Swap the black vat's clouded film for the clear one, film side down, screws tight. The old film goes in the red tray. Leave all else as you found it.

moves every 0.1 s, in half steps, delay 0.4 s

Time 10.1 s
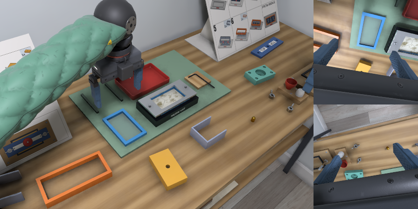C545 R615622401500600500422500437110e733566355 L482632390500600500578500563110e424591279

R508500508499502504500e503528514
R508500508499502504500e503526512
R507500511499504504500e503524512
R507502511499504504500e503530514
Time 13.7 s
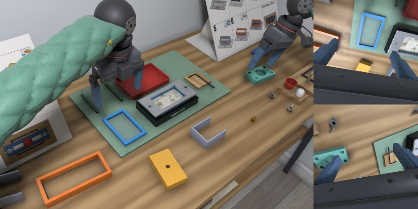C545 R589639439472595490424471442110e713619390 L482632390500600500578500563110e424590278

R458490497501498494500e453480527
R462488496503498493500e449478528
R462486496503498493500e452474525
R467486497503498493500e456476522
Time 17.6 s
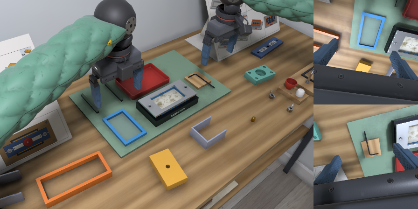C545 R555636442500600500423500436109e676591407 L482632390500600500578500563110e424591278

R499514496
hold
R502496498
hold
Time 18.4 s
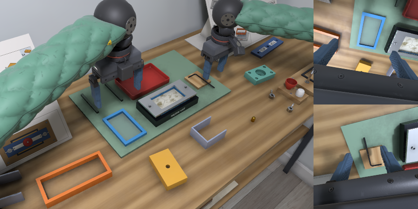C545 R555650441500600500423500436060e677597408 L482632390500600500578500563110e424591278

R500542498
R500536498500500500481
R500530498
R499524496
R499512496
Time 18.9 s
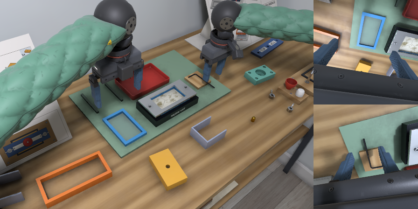C545 R554655442500600500422500437041e677597408 L482632390500600500578500563110e424591278

hold
hold
R502496498502500500478
hold
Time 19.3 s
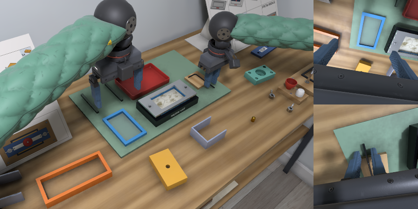C545 R554662442500600500422500437022e677600409 L482632390500600500578500563110e424591278

R500496498
hold
hold
hold
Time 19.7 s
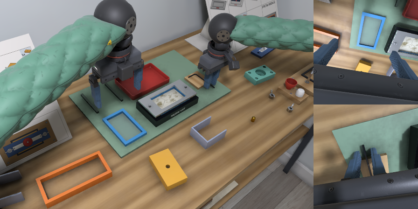C545 R554663442500600500422500437019e677601409 L482632390500600500578500563110e424591278

R499474496 L507488513506508490490
R497454495501498504500 L515476531509516477470
R481444490505486511500e500486498 L523466548515526466500
R463444484509472523500 L531458565521532458464
R445446476516458533500 L535452572522536452500
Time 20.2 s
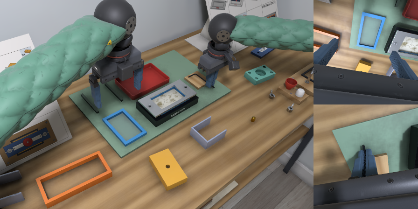C545 R554663442500600501422501437003e677601409 L482632390500600500578500563110e424591278

R434452470520450543500 L537448574523538450476
R426454466521444547500 L539448571523538450500
R426452462521444548500e512518497 L538452567522536452487
R428452461521444547500 L540468557520530461500
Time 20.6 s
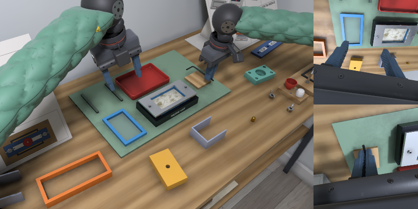C545 R550653440491600504430496429003e678598408 L487626401524597508585475546059e425599282

R434452462518448545500 L540488540516522472500
R445460467517458537500 L542508523510514481500e536532539
R459470474513468528500 L546524512504506491500e527528527
R478484485506484515500 L538526504
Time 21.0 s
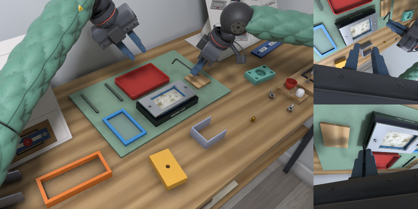C545 R535643433457590508466492406003e683601406 L495615417561579510577439515024e433611295

L529524502
R500496498 L514508499502500500500
hold
hold
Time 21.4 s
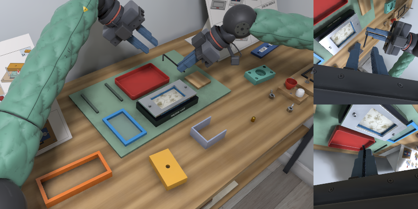C545 R523635427433575500499499400003e684605406 L504616424573568508568427502024e439618301

hold
hold
hold
hold
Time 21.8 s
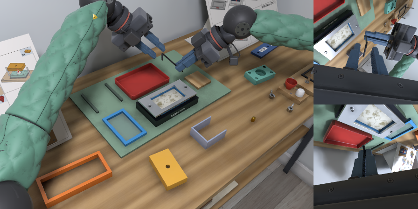C545 R522635427432573499501500400003e684606406 L508620424573568508568427501024e440620302

L501494494
hold
L499494496
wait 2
L512508499
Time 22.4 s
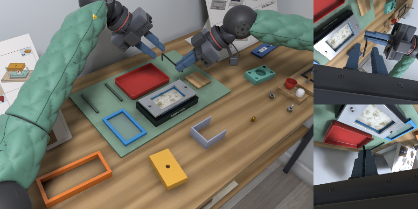C545 R522635427432573499501500400003e684606406 L508620424573568508568427501024e439620302

L525520501500500500497
L531528501500502500500
L533530503
L531526501
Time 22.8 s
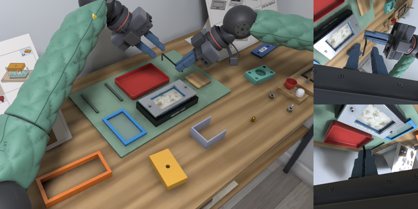C545 R522635427432573499501500400003e684606406 L508620424573568508568427501024e439620302

L525518501
L512508499500500500500
hold
hold
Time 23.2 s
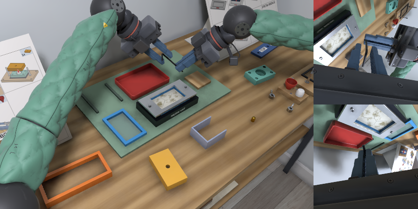C545 R522635427432573499501500400003e684606406 L515626425573568507568427501021e441624304

L499498496500500500479
hold
hold
hold
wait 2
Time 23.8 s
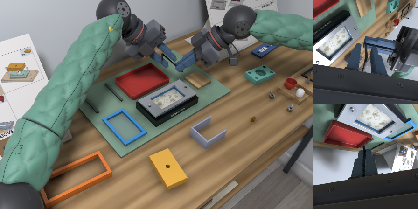C545 R522635427432573499501500400003e684606406 L517629426573568507568427501021e442625305

hold
hold
R499496496500498500521
hold
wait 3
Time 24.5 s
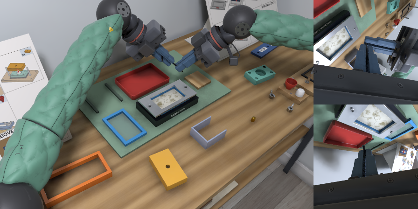C545 R522635427432573499501500400003e684606406 L517629426573568507568427501004e442625305

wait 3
R508490498
R520476497
R537466500501498496505
R555462506504492491500e522488489
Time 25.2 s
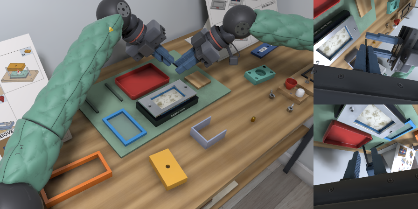C545 R522635426432573498502499400024e684606406 L517629426573568507568427501004e442625305

R571474516508482482522 L506500499498498509500
R586496527511472469500 L516506500496496526500
R594512534515466460517 L530514504494494545500
R595516540517462457500 L538518506491492561500
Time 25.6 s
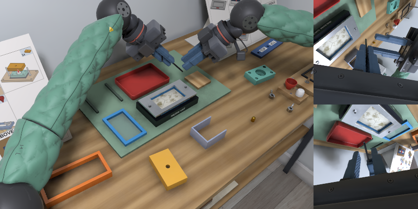C545 R528630427433574498503500400027e687605405 L517629426573568507568427501004e442625305

R597518539516462455518e489490505 L543518507489490570500
R600518541516462455500e489488505 L542514505490490572500
R593512538515464458513e489490505 L533510503491490561500
R581512533514468462500e489492505 L523506501494492545500
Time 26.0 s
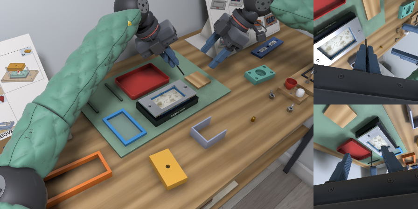C545 R547630434453588494525506403063e692603402 L522632427554584506583445506004e445617308

R564508530513474466506 L512504499496496528500
R548504522509480475500 L506498499499498513500
R529502512507488484500
L499496496500500500500
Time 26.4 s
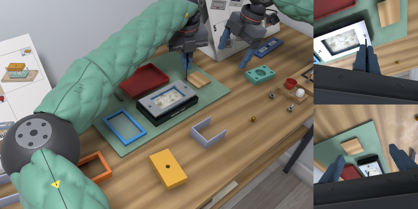C545 R568634443484599495553505415094e693601402 L530636428509600502598491516004e460595317

hold
hold
L502508498
L501518496
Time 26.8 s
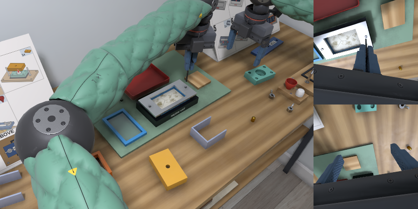C545 R577636448499600500563500422100e693600401 L531636429500600500599500517004e466590320

L501518496
L501512496
L501506496
L499502496
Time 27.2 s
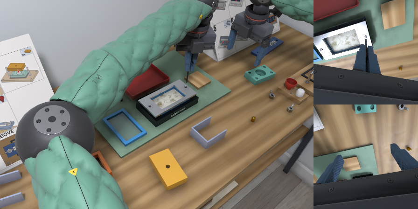C545 R577636448500600500563500422100e693600401 L532638428500600500599500517004e466591320

L500500498
L502500498
hold
hold
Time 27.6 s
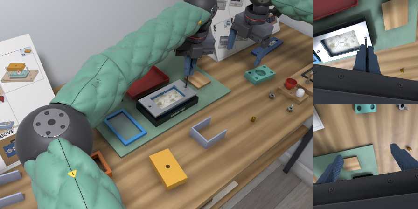C545 R577636448500600500563500422100e693600401 L532641428500600500599500517004e465593320

hold
L500500498500530500500
L498500498500558500500
L497500497500568500500
L499500496500564500500
